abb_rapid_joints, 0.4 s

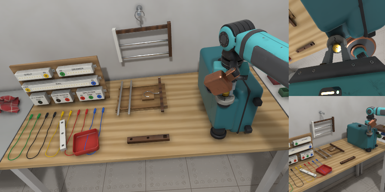R joints 6 -5 96 0 88 -150, 600 -58 1045, 0 0 -100, -59 -81 0, 24. Camera 160 393 1570, 72 -22 -66, -39 -91 -12
MoveAbsJ [6.2,-5.3,96.5,0.1,88.5,-150.4], vmax, fine, tool0;
g_MoveTo 24.2;

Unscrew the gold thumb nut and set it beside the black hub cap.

MoveAbsJ [6.2,-5.3,96.3,0.2,88.7,-165.8], vmax, fine, tool0;
g_MoveTo 0.0;
